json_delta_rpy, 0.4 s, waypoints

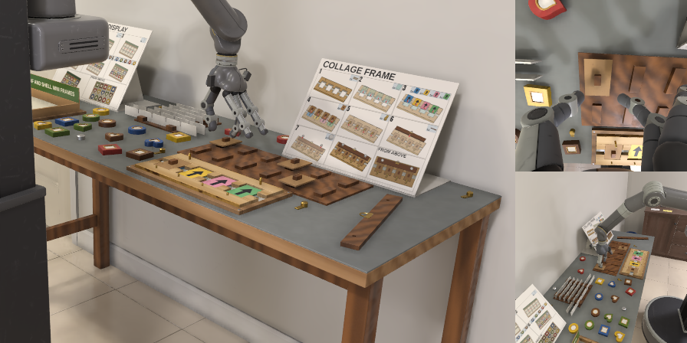R 707 7 67, -1 0 -100, -19 -98 0, 58, tips 0 -42 176, 30 125 157, 0 40 178, -30 125 157. Base. Camera -802 -980 539, 82 47 -32, 51 -86 6

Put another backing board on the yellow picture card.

{"arm": {"position": {"x": 21.5, "y": 0.9, "z": -14.2}, "rotation": {"roll": 0.4, "pitch": -0.7, "yaw": 0.0}, "thumb": {"thumb_x": 0.0, "thumb_y": 0.0, "thumb_z": 0.1}, "index": {"index_x": 0.0, "index_y": 0.1, "index_z": 0.3}, "middle": {"middle_x": 0.0, "middle_y": -0.2, "middle_z": 0.1}, "ring": {"ring_x": 0.0, "ring_y": -0.5, "ring_z": 0.6}}}
